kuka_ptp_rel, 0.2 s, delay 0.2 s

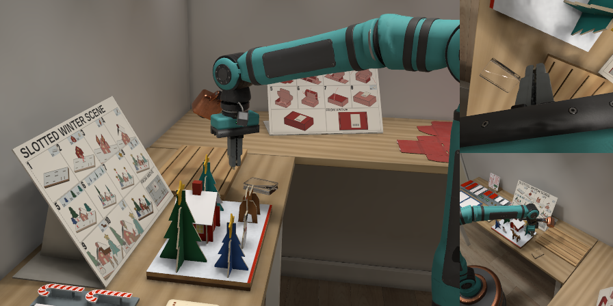R joints 14 -3 108 0 75 26, 605 -136 113, 0 0 -100, 64 77 0, 3. Base. Camera 104 933 548, 41 -85 -33, -90 -43 0

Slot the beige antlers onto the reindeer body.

PTP_REL {A1 -1.74, A2 -1.91, A3 1.14, A4 -0.03, A5 0.97, A6 -6.48}
GRIP(0.0)
